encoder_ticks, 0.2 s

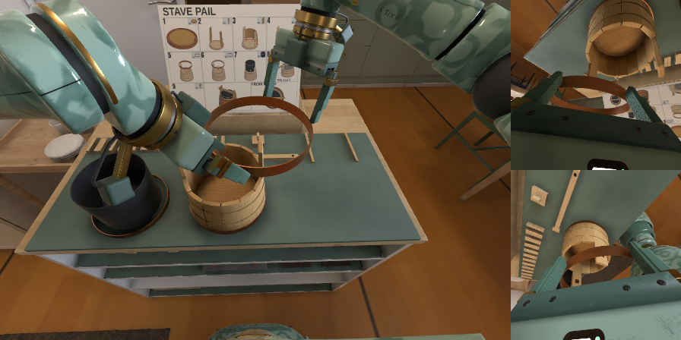R joints 100 21 -76 73 151 -130 149, 523 -86 270, -21 19 -96, -71 -70 1, 110. L joints 99 38 -74 137 108 -99 -95, 386 53 269, 36 -36 -86, 71 70 0, 110. Torso joints 316. Base. Camera 151 -3 525, 62 -2 -78, -3 -100 0
3190,2286,1188,2877,3770,571,3738,110,3173,2480,1209,3606,3282,917,962,110,316,0,0,2048

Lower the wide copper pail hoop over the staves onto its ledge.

3186,2198,1198,2808,3750,605,3728,110,3124,2597,1256,3635,3277,953,855,110,316,0,0,2048
